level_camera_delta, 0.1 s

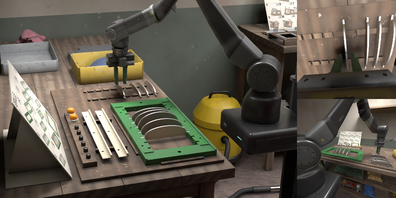R -116 694 1986, 0 100 0, 96 0 29, 23. Base. Camera 1625, 0 36 93, 100 0 0

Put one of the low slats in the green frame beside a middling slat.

R500507500 B500500500
